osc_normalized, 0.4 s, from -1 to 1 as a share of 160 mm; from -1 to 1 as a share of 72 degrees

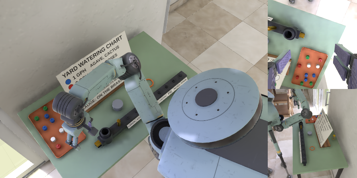R 524 132 271, 0 0 -100, 12 99 0, 88. Base. Camera 204 367 1160, 21 -48 -85, -91 -41 0

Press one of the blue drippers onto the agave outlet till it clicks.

[0.485, -0.031, -0.268, 0.004, 0.000, -0.407, 0.47, 0.000, 0.000, 0.000]
